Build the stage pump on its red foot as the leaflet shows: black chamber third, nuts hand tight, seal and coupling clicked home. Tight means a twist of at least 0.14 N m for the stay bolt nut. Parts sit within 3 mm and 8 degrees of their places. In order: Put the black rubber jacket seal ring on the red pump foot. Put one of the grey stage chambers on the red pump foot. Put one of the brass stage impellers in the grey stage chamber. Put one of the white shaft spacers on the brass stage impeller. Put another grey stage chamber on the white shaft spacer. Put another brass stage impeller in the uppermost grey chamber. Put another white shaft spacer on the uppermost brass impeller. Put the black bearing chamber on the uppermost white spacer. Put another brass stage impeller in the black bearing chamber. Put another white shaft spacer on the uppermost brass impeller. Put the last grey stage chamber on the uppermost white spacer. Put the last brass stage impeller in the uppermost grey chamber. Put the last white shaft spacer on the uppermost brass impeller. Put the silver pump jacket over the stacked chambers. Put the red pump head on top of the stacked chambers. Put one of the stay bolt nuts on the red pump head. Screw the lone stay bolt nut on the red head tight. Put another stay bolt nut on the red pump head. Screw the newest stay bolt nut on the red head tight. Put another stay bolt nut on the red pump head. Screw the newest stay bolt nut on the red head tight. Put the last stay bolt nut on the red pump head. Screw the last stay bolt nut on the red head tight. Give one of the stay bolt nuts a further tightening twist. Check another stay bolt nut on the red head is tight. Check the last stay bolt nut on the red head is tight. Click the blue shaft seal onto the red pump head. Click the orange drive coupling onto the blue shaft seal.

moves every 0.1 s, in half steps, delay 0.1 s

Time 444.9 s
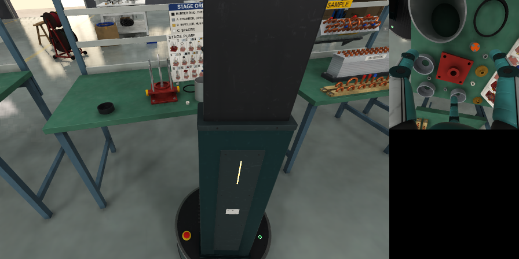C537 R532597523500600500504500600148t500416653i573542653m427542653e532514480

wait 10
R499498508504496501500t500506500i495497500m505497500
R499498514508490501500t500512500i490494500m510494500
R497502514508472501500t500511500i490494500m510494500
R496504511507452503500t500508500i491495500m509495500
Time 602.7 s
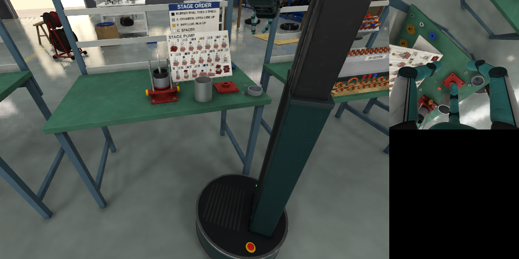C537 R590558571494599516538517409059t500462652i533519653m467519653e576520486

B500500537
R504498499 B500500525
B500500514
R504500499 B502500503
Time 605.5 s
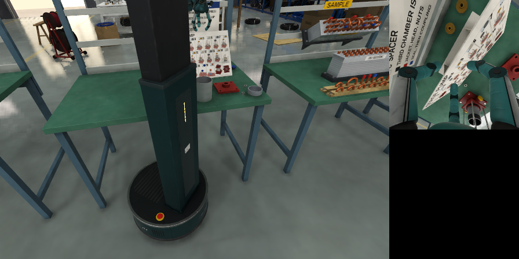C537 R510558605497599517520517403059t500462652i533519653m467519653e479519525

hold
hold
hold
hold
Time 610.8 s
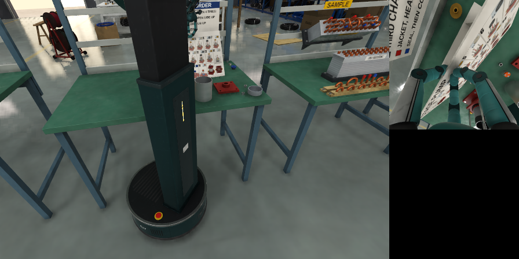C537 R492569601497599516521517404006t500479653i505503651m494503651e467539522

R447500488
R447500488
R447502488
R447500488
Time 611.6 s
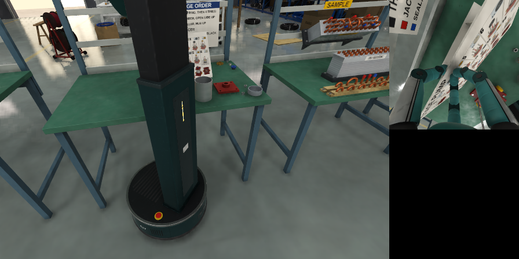C537 R470569596497599516521517404006t500479653i505503651m494503651e454550518

R447500488
R447502488
R447502488
R445502488
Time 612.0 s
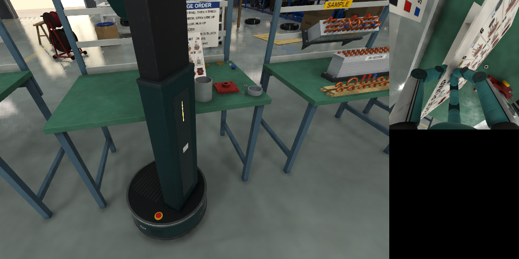C537 R459569594497599516521517404006t500479653i505503651m494503651e449554517

R445500488
R447500488
R447502488
R449502488
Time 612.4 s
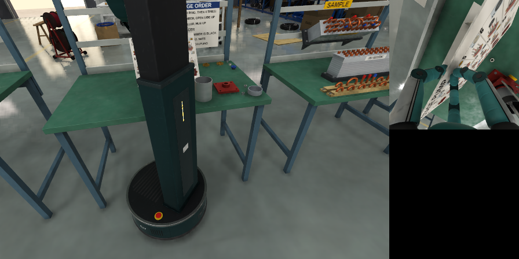C537 R447569591497599516521517404006t500479653i505503651m494503651e443557515

R453502489
R463502493
R478502496
hold
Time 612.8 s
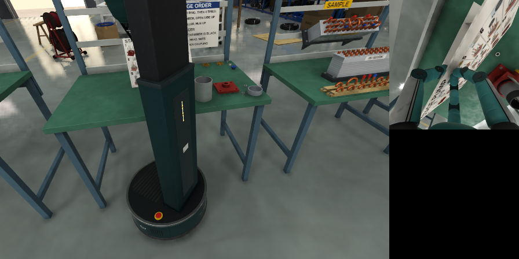C537 R439569589497599516521517404006t500479653i505503651m494503651e438558514

hold
hold
Rt500511495i492495494m509495494
Rt500502498i504502499m496502499
Rt500492499i518511501m482510501
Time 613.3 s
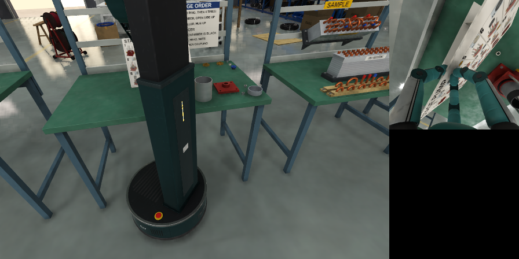C537 R438569589497599516521517404007t500479653i506503651m494504651e437559513

Rt500488500i522513502m478513502
Rt500488500m481511502
Rt500495500
Rt500499500m497502500
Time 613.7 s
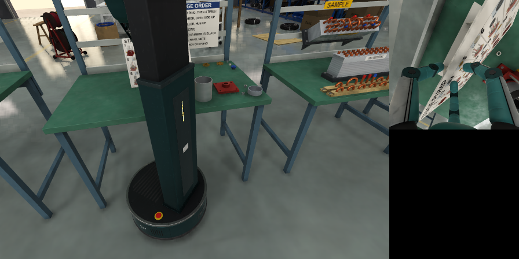C537 R438570589497599517521517404047t500467652i526515652m473516652e437559513

hold
hold
hold
R500480500
R500462500
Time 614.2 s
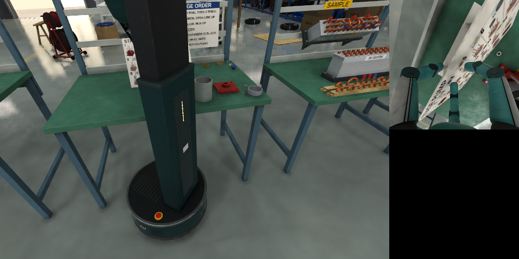C537 R438569589497599517521517404050t500467652i528516652m471517652e437559513

R500454500
R500458500
R500474500
R500490500
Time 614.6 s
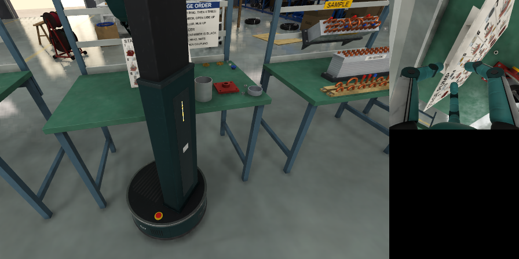C537 R438560589497598517521518404050t500467652i528516652m471517652e438555517

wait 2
Ri501500500
Rt500493502i507504502m494504502
Rt500476504i521512504m479512504
Rt500464503i534520502m465520502
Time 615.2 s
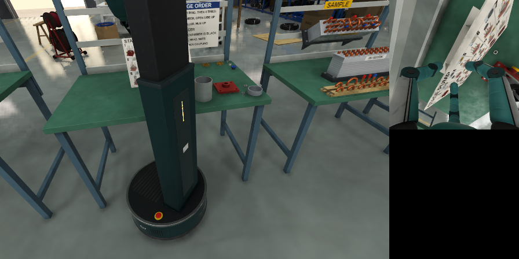C537 R438560589497598517521517404059t500462654i533519654m468519654e438555518

Rt500462499i536521498m464521498
Rt500476497m476514496
Rt500484496
hold
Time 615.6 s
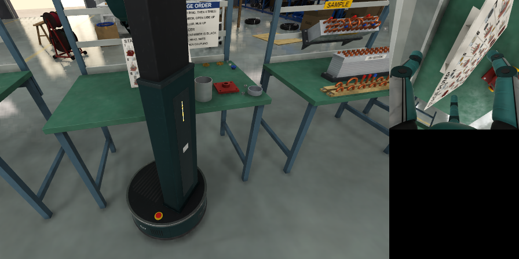C537 R438560589497598517521517404146t500420654i571541654m429541653e438555518

hold
Rt500500499
R498498500500498500500t500508500i498499499m502499499
R494490501502492498500t500513500i493496499m507496499
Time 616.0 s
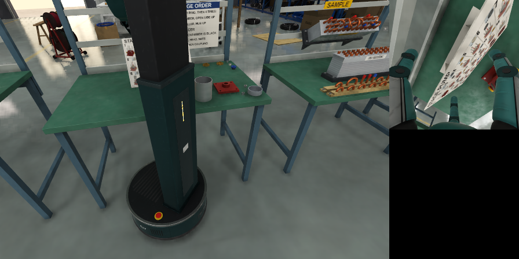C537 R438560589497598517521517404148t500415652i572542653m428542653e438555518

R489480504507480495500t500513501i491495500m510494500
R476474510515460487500t500509500i490494500m510494500
R463472513521440477500t500506500i490494500m511494500
R454474518526428472500t500504500i490494500m510494500
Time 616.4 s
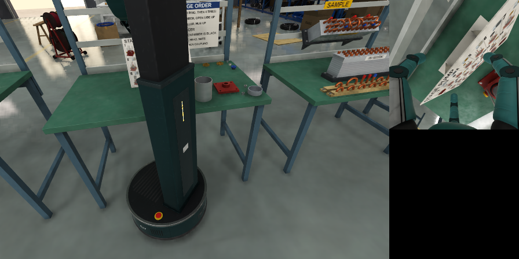C537 R435556591499597524542522412123t500431653i561535653m439535652e438554519

R452478519528424469500t500504500i490494500m511494500
R451482521529426465500t500506500i490494500m511494500
R451486521530426461500t500507500i490494500m511494500
R451490521528428459500t500508500i490494500m511494500
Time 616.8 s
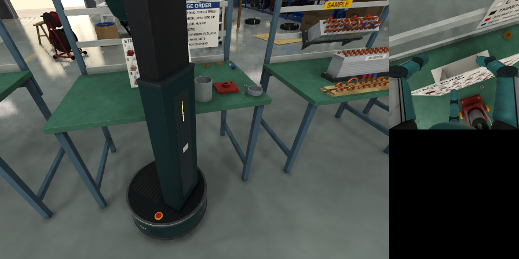C537 R425551596505590544586519452099t500437653i548528653m453527652e435553520

R451494521529430457500t500509500i490494497m510494495
R451496523527430452500t500509499i490494492m510494490
R449500523528432450500t500509500i490494489m511494486
R448504525528434448500t500510498i489494487m510494489
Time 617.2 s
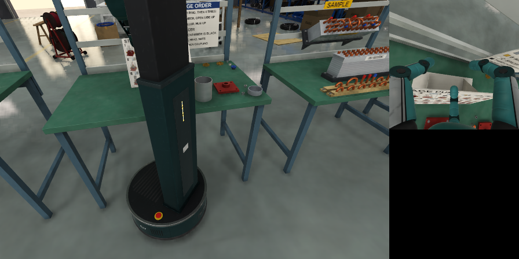C537 R415550601505577564600491503070t500449652i535520647m467519645e430553521

R446508524528436448500t500512492i490494491m510494494
R445510524529436446500t500512489i492495496m503498498
R445512524527438442500t500512487i498499499m503498499
R447512522528442440500t500510492i497498500m502499500
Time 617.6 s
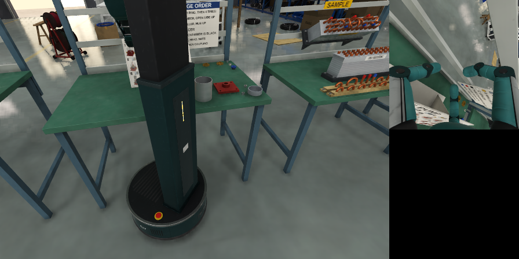C537 R403551607499562579577450540043t500464643i523513637m476514637e424552521

R448514519526442438500t500508496
R451516511524442437500t500506499m502499500
R452516505523444435500t500495503i497498499m503498499
R456514498519444434500t500493501i500500499m501500500
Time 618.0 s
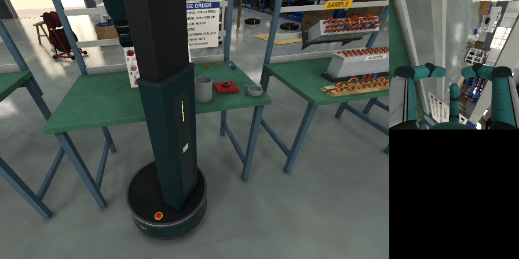C537 R392554611489549586526418551033t500474637i521512637m479512637e416552520

R456512494515444432500t500501499
R458508486513444433500t500507497i501501500
R459510480509444432500
R462508472505444432500
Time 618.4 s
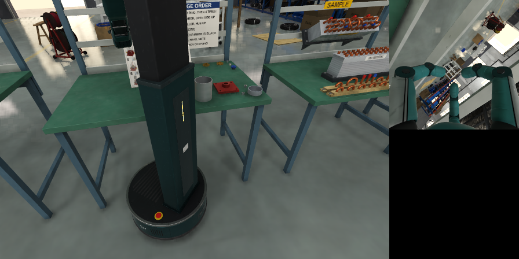C537 R383557609477549584464416540033t500474637i521512636m479512636e409552518

R464508467503444431500t500501500
R465508457501442433500
R467510449496442436500
R466512443494440438500
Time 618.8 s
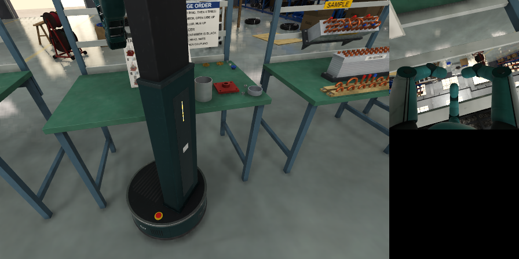C537 R375559601471562573417446513032t500476636i521512636m479512636e403552515

R465516436491436439500
R466518430488434443500
R469520425484432446500
R470522421483430450500
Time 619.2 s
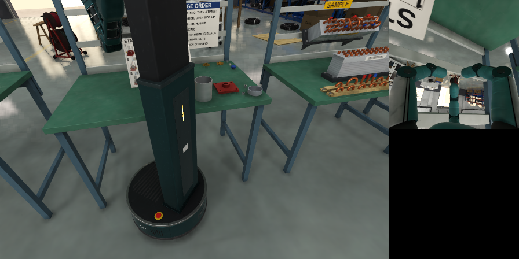C537 R368563587472580553405485472032t500476636i521512636m479512636e397554509

R471524417481428452500
R472528413478426455500
R472528411475424459500
R472530409474424465500
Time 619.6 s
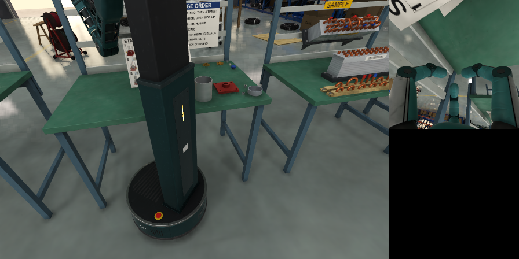C537 R362568568480594526431506428032t500476636i521512636m479512636e394557503

R472530411471424468500
R475526418472428474500
R479524429475434481500
R485518448480452488500
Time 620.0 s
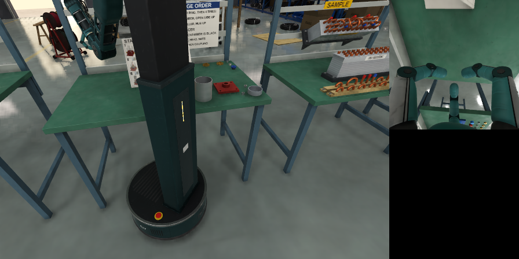C537 R356574550495600500479499402032t500476636i521512636m479512636e392559498

R492510468487470493500
R495504485494486497500
R499502496498496500500
hold
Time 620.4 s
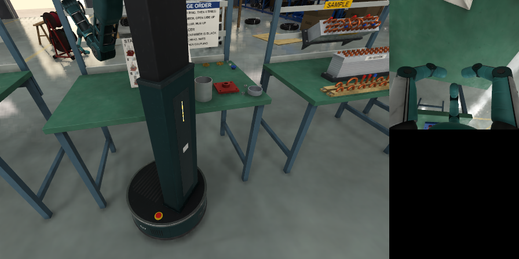C537 R354576543500600492499492400032t500476636i521512636m479512636e391559496

hold
hold
B498500496
B495500489
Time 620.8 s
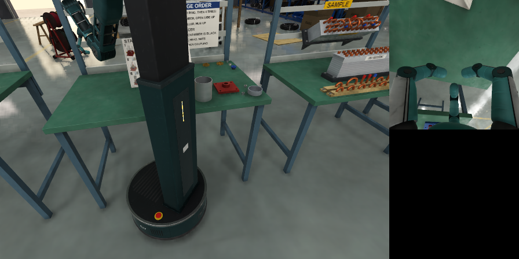C537 R355576543500600491498491400032t500476636i521512636m479512636e392559496

B491500479
B487500470
R504498501 B484501462
B480501454
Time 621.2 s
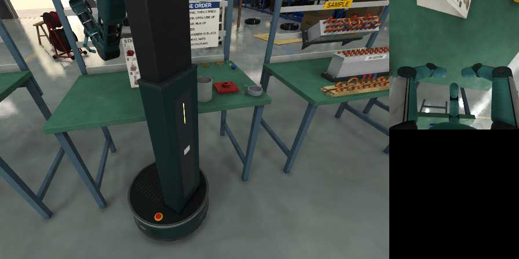C537 R364577547500600491492491401032t500476636i521512636m479512636e397559497

B477501447
B474501441
R502498498 B472502435
B470502429
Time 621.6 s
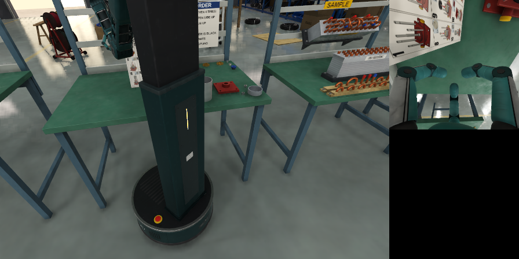C537 R389577554498600492476491403032t500476636i521512636m479512636e412559499

B468502425
R502500500 B466503422
B464503418
B464503418
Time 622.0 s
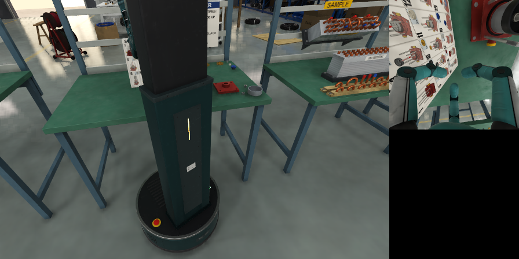C537 R426577556496600492454491411032t500476636i521512636m479512636e435559498

B464503417
B464503416
B464503417
B464503419
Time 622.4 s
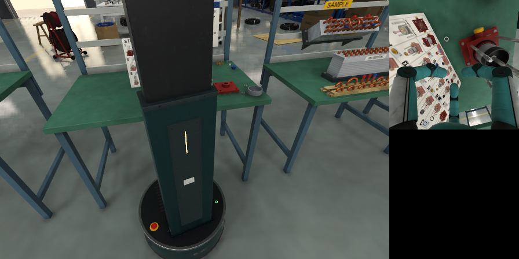C537 R465576549494600493434491425032t500476636i521512636m479512636e459559490

B466503422
B467503425
B469502430
B471502435
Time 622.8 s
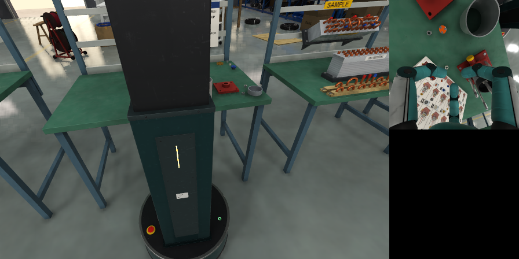C537 R499576533493600495419491443032t500476636i521512636m479512636e480559478

B475502440
R498500502 B477502446
B480502455
B483501462
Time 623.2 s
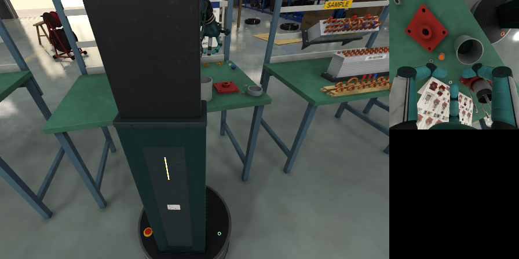C537 R521576517492600496410491457032t500476636i521512636m479512636e494559465

R498500502 B487501470
B491501478
R497502504 B494501485
R497502504 B498501493
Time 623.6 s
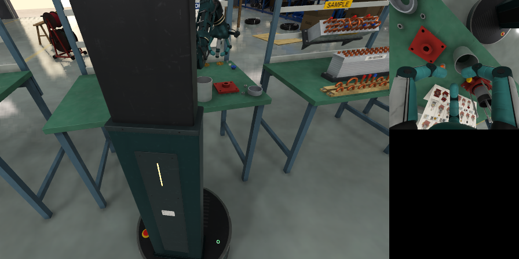C537 R530576508492600497407491464032t500476636i521512636m479512636e499559457

B506501498
B517501499
B528501496
B538500493
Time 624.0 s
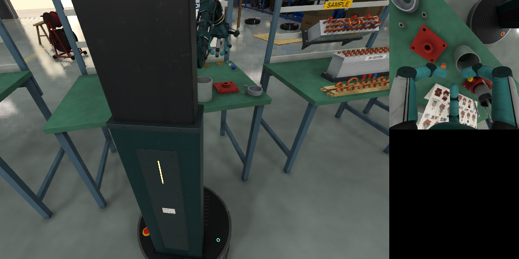C537 R529576512492600497407492464032t500476636i521512636m479512636e499559459

B547500492
B555500494
B561500495
B566499495
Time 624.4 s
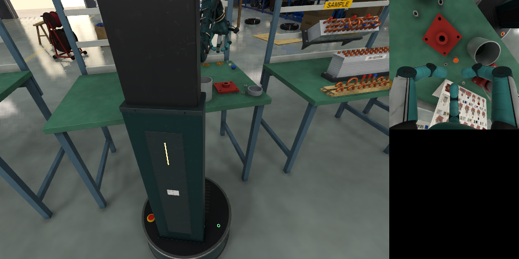C537 R533576533492600497407491464032t500476636i521512636m479512636e502559478

B568499495
B569499496
B568499497
B565499498
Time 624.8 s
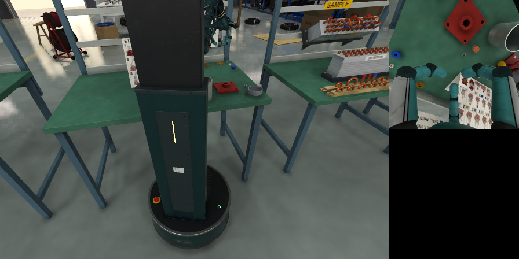C537 R538577561492600497407491465032t500476636i521512636m479512636e507559506

B561499499
B554499500
B546499500
B536499501
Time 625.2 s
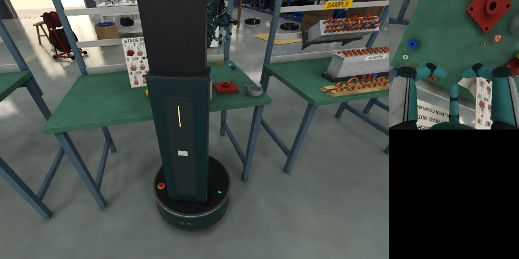C537 R542577586492600497407491466032t500476636i521512636m479512636e511559531

B527499501
B515499502
hold
hold
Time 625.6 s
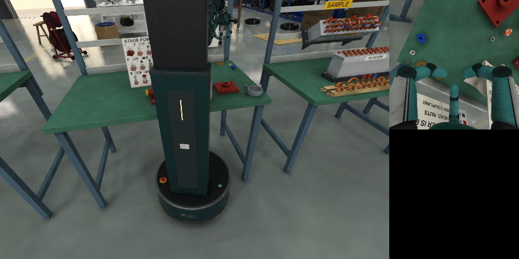C537 R544577596492600496407491466032t500476636i521512636m479512636e513559543

hold
hold
hold
B500500500
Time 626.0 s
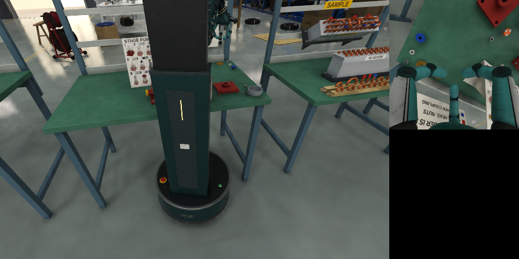C537 R543576595492600497407492465032t500476636i521512636m479512636e513559543

R500508500e500506500
R500520498e500520500
R498536498e500536500
R500548500e498546498
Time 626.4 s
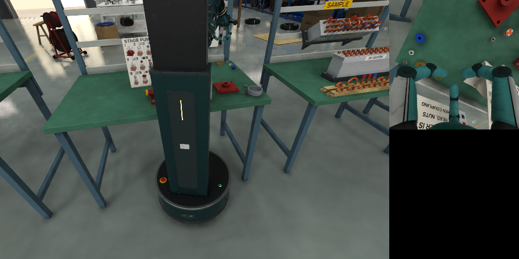C537 R543580595492600497407491465032t500476636i521512636m479512636e513561543

R500554502e499548496
R500550502e498546498
R500544500e500544500
R500540498e500542500
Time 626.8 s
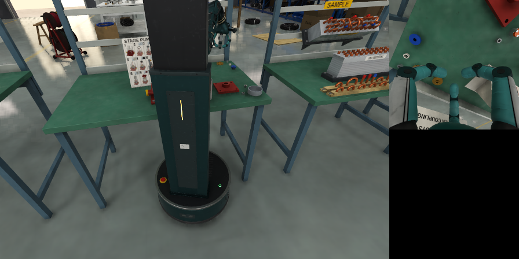C537 R543590595492600497407491465032t500476636i521512636m479512636e512571542

R500538498e500540500
R500530500e501536504
Re503522507
hold
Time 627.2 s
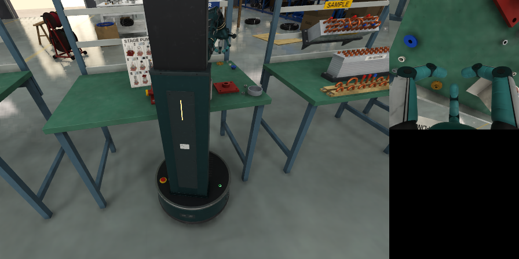C537 R543598595492600497407491465032t500476636i521512636m479512636e513579543

hold
hold
hold
R494510511500498500500
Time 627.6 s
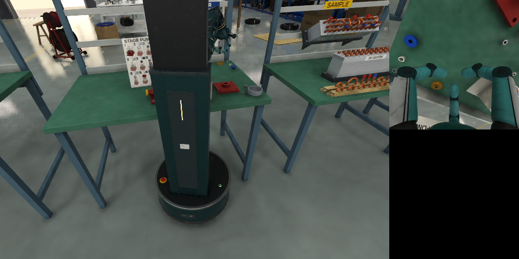C537 R543597595492600497407491465032t500476636i521512636m479512636e513580543

R487518526502494498500
R475534546503488496500
R465548567505482497500
R456558583505478497500
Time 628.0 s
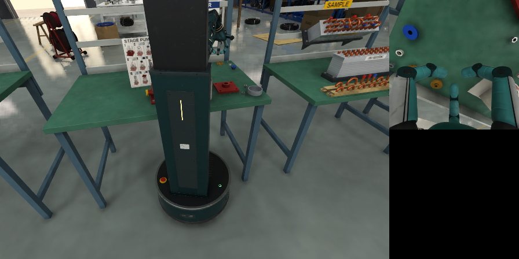C537 R540603602494600497409493459032t500476636i521512636m479512636e511580544

R452562591507476495500
R449564594507474495500
R449560596505474495500
R455546589503478494500
